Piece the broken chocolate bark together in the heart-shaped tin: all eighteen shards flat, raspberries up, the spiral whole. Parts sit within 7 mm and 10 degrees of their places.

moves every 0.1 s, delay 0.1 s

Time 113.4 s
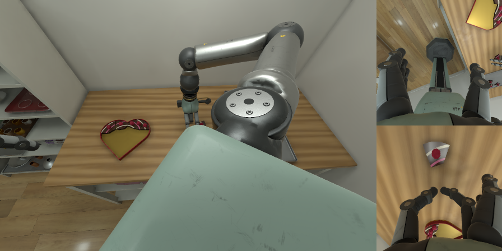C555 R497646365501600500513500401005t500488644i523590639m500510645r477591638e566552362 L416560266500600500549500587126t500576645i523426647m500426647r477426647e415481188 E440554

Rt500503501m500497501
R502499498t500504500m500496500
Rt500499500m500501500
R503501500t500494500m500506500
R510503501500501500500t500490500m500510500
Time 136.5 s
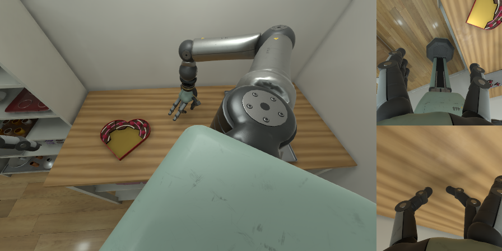C555 R501647384500600500416500446027t500476645i523603629m500522646r477603629e565554362 L417560266500600500549499587126t500576645i523426647m500426647r477426647e415482188 E440554

R560500518500523500500e536499476
R560499518500523500500e529488478 Le500501502
R559499518500522499500e521479481
R559499519501523499500e516479484
R558498519501523500500
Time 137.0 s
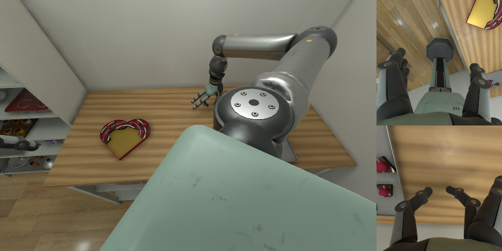C555 R534647395500600500401500486027t500476645i523603629m500522646r477603629e583550350 L416559266500600501549499587126t500576645i523426647m500426647r477426647e414482188 E440554

R557498519500522500500
R556500517500521500500
R549501515501518499500
R541502512501515499500
R532505509500513500500
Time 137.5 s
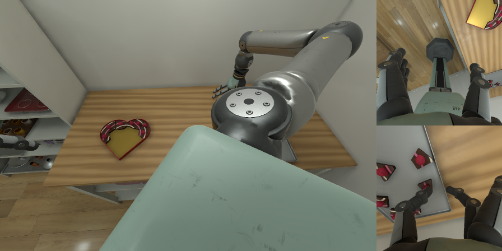C555 R563647406500600500403500525027t500476645i523603629m500522646r477603629e589545343 L416559266500600501549499587126t500576645i523426647m500426647r477426647e414481188 E440554

R521508506500509500500
R514509504500505499500
R506506501
R502503499
R500501498501500500500
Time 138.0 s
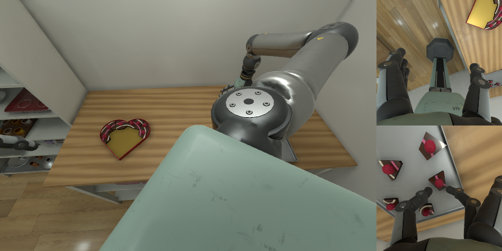C555 R572651408500600500407500536027t500476645i523603629m500522646r477603629e588546344 L416559266500600500549500587126t500576645i523426647m500426647r477426647e414482188 E440554

hold
hold
hold
hold
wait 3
R499499498
